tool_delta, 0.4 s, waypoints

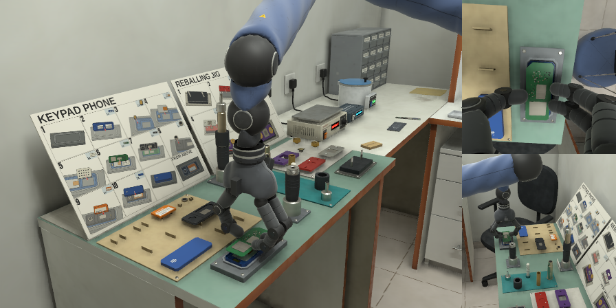R 26 476 780, 0 100 2, 79 1 -61, 33, tips 0 -29 158, 15 26 160, -15 26 160. Camera 508, -1 35 94, 100 3 0

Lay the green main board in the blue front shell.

R498503511499499500498t500501499i500500500m500499499
